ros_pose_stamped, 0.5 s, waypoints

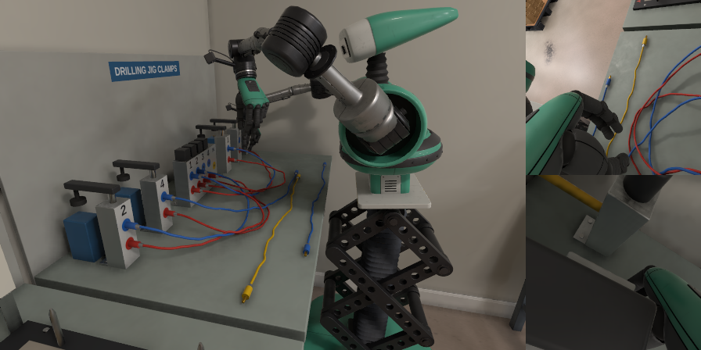R 568 -376 912, 12 37 -92, -10 -92 -38, 8, tips 14 34 125, 23 58 126, 4 56 125, -10 43 56, -22 42 50. L 406 142 1126, 23 -14 -96, 70 -67 26, 25, tips 15 -27 124, 23 -67 125, 7 -66 125, -10 -40 66, -21 -39 59. Base. Camera 139 972 1310, 23 -91 -35, -97 -25 0
right_pose: {position: {x: 0.5678, y: -0.3764, z: 0.9125}, orientation: {x: -0.979, y: 0.059, z: -0.048, w: 0.191}}
right_gripper: {position: 0.0081}
right_thumb: {thumb_x: 0.0136, thumb_y: 0.0341, thumb_z: 0.1248}
right_index: {index_x: 0.0230, index_y: 0.0580, index_z: 0.1261}
right_middle: {middle_x: 0.0040, middle_y: 0.0564, middle_z: 0.1251}
right_ring: {ring_x: -0.0101, ring_y: 0.0433, ring_z: 0.0555}
right_little: {little_x: -0.0220, little_y: 0.0421, little_z: 0.0505}
left_pose: {position: {x: 0.4055, y: 0.1418, z: 1.1260}, orientation: {x: 0.910, y: 0.392, z: 0.078, w: 0.108}}
left_gripper: {position: 0.0250}
left_thumb: {thumb_x: 0.0152, thumb_y: -0.0267, thumb_z: 0.1241}
left_index: {index_x: 0.0234, index_y: -0.0670, index_z: 0.1250}
left_middle: {middle_x: 0.0066, middle_y: -0.0664, middle_z: 0.1250}
left_ring: {ring_x: -0.0098, ring_y: -0.0402, ring_z: 0.0658}
left_little: {little_x: -0.0212, little_y: -0.0386, little_z: 0.0593}
base: {forward: 0.0000, left: 0.0000, turn_left: 0.000}

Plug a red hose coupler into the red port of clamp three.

right_pose: {position: {x: 0.5898, y: -0.3640, z: 0.9212}, orientation: {x: -0.973, y: 0.118, z: -0.053, w: 0.192}}
right_gripper: {position: 0.0004}
right_thumb: {thumb_x: 0.0203, thumb_y: 0.0744, thumb_z: 0.1037}
right_index: {index_x: 0.0195, index_y: 0.0366, index_z: 0.1166}
right_middle: {middle_x: 0.0048, middle_y: 0.0379, middle_z: 0.1148}
right_ring: {ring_x: -0.0104, ring_y: 0.0427, ring_z: 0.0556}
right_little: {little_x: -0.0214, little_y: 0.0416, little_z: 0.0509}
left_pose: {position: {x: 0.4063, y: 0.1419, z: 1.1256}, orientation: {x: 0.910, y: 0.393, z: 0.077, w: 0.108}}
left_gripper: {position: 0.0248}
left_thumb: {thumb_x: 0.0150, thumb_y: -0.0269, thumb_z: 0.1241}
left_index: {index_x: 0.0234, index_y: -0.0678, index_z: 0.1250}
left_middle: {middle_x: 0.0065, middle_y: -0.0671, middle_z: 0.1251}
left_ring: {ring_x: -0.0099, ring_y: -0.0401, ring_z: 0.0657}
left_little: {little_x: -0.0209, little_y: -0.0386, little_z: 0.0593}
base: {forward: -0.0004, left: -0.0001, turn_left: -0.002}
